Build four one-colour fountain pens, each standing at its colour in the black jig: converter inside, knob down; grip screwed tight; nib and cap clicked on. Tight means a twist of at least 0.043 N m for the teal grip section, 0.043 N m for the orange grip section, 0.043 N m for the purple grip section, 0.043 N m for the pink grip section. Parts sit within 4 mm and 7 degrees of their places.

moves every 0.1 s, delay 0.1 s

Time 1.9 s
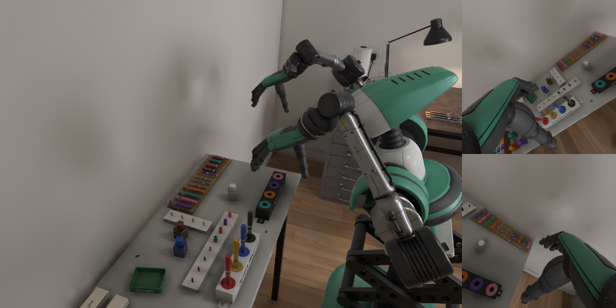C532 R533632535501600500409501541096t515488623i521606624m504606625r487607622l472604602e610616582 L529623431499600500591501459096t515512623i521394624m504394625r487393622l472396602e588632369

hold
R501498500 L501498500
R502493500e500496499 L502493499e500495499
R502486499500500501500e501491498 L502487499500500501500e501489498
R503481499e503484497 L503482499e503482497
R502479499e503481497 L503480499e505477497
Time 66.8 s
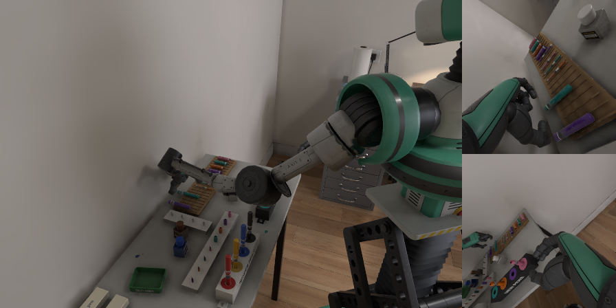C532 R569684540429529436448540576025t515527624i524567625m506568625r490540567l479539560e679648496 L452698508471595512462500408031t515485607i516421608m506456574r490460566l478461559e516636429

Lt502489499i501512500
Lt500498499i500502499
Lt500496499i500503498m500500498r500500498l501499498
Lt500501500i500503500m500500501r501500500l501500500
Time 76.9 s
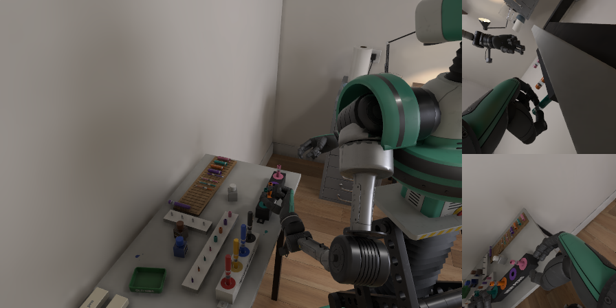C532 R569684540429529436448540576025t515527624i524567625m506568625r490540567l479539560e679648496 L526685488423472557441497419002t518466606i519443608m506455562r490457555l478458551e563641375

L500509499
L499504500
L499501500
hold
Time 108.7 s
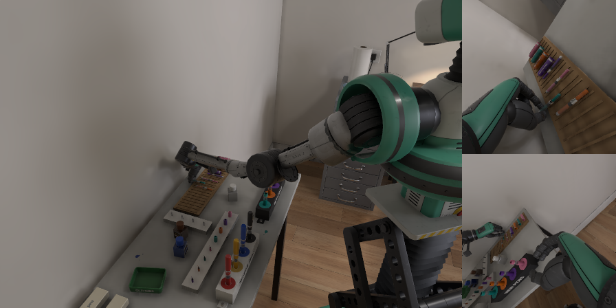C532 R569684540429529436448540576025t515527624i524567625m506568625r490540567l479539560e679648496 L461705530471595512462500407000t515462624i516445625m507456571r490460563l479461557e524638452

Li502513495m500500497r500500497l500500498
Lm500500497l500500498
L500499500m500500497r500499497l500500498
L500497500
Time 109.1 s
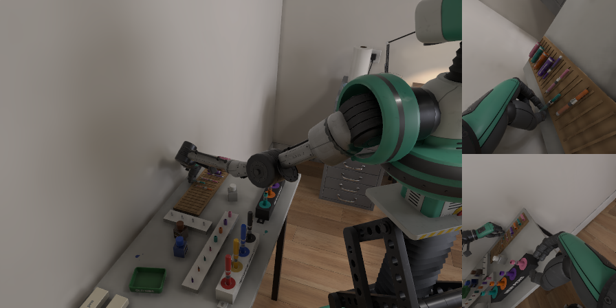C532 R569684540429529436448540576025t515527624i524567625m506568625r490540567l479539560e679648496 L461705530471595512462500407000t515462624i516445625m507456567r490460560l479460554e524638452

L500494500m500500497r500499498l500499498
L500488500
L501481499500501501500
L503475497501501503500m500499499r499499499l500499499
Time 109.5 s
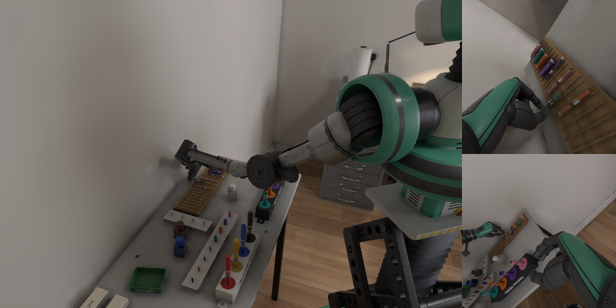C532 R569684540429529436448540576025t515527624i524567625m506568625r490540567l479539560e679648496 L461702530471595512462500407000t515462624i516445625m507456564r490459557l479459551e524638451

L507472493503501507500e513520478
L514473488507502513500
L522475482510503519500r500498499
L531476478512503523500
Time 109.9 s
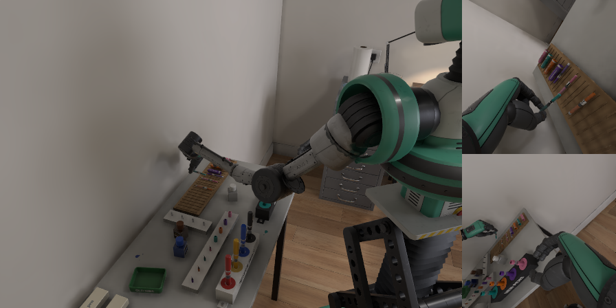C532 R569684540429529436448540576025t515527624i524567625m506568625r490540567l479539560e679648496 L463691528462591517460501408000t515462624i516445625m507455563r490458556l478459551e529646441

L537476476513503524500
L542478474513503524500
L546480473513503524500
L549482471512503525500e548498436
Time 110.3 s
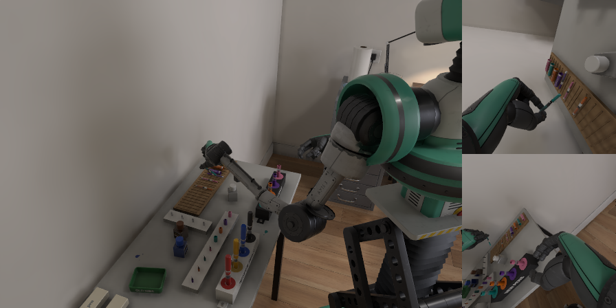C532 R569683540429529436448540576025t515527624i524567625m506568625r490540567l479539560e679648496 L476681519437569535456504410000t515462624i516445625m507455563r490457556l478458550e547657418

L551483471512503525500e535483428
L553486471513504525500
L554489471513504524500
L553492470513503524500
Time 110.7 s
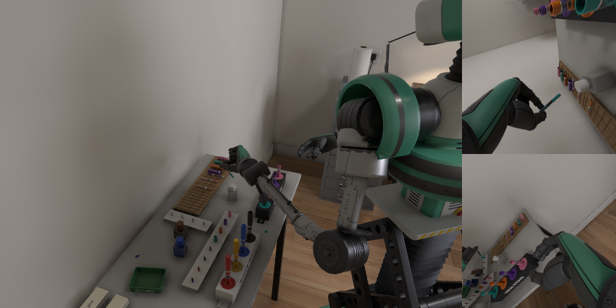C532 R569683540429529436448540576025t515527624i524567625m506568625r490540567l479539560e679648497 L496672507420537548450504414000t515462624i516445625m507455563r490457556l478458550e562652390

L551494470513503525500
L548498470513503525500
L544502471513503525500
L538505475511503522500
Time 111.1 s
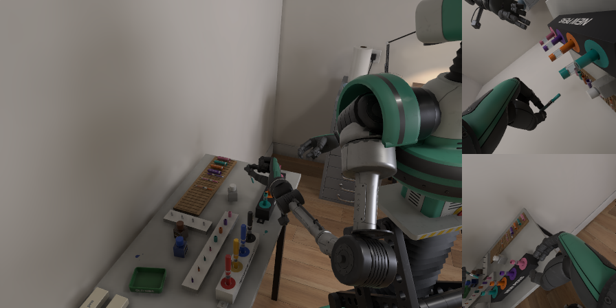C532 R569683540429529436448540576025t515527624i524567625m506568625r490540567l479539560e679648496 L516668494417499555445503417000t515462624i516445625m507455563r490457556l478458550e563637371

L530507480509503518500
L518507487506502512500
L508505494503501506500
L503503498501500503500
